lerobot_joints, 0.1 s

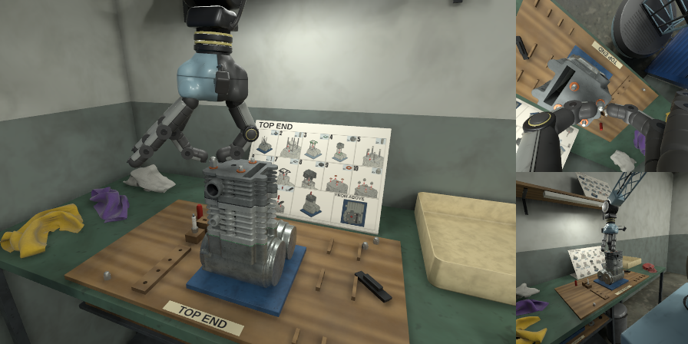R joints 51 17 46 110 -11 61 -132, 597 -98 283, -5 6 -100, -66 75 7, 13, tips 0 -20 158, 30 122 159, 0 17 160, -30 125 157. Torso joints 456. Base. Camera 204 -407 442, 82 45 -35, 48 -88 -1
{"j1.pos": 50.8, "j2.pos": 17.1, "j3.pos": 46.2, "j4.pos": 110.3, "j5.pos": -10.5, "j6.pos": 61.2, "j7.pos": -131.5, "grip.pos": 9, "thumb_x.pos": 0.0, "thumb_y.pos": -19.5, "thumb_z.pos": 158.2, "index_x.pos": 30.3, "index_y.pos": 122.3, "index_z.pos": 159.2, "middle_x.pos": 0.0, "middle_y.pos": 17.2, "middle_z.pos": 159.9, "ring_x.pos": -30.3, "ring_y.pos": 124.9, "ring_z.pos": 156.8, "t1.pos": 455.6, "forward.pos": 0.0, "left.pos": 0.0, "turn_left.pos": 0.0}

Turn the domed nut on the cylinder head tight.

{"j1.pos": 50.7, "j2.pos": 17.2, "j3.pos": 46.1, "j4.pos": 110.2, "j5.pos": -10.6, "j6.pos": 61.2, "j7.pos": -131.4, "grip.pos": 8, "thumb_x.pos": 0.0, "thumb_y.pos": -17.5, "thumb_z.pos": 158.2, "index_x.pos": 30.3, "index_y.pos": 124.8, "index_z.pos": 156.8, "middle_x.pos": 0.0, "middle_y.pos": 16.4, "middle_z.pos": 160.2, "ring_x.pos": -30.3, "ring_y.pos": 124.6, "ring_z.pos": 156.9, "t1.pos": 455.6, "forward.pos": 0.0, "left.pos": 0.0, "turn_left.pos": 0.0}
